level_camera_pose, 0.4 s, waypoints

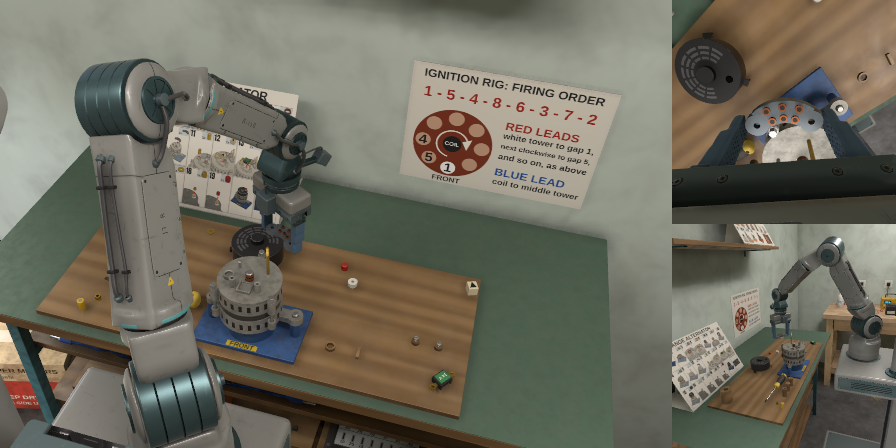R -62 893 964, -1 100 0, 66 1 -75, 78. Base. Camera 1087, 3 67 74, 100 -4 0
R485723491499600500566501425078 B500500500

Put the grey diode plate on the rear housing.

R474710480500600500594500465065
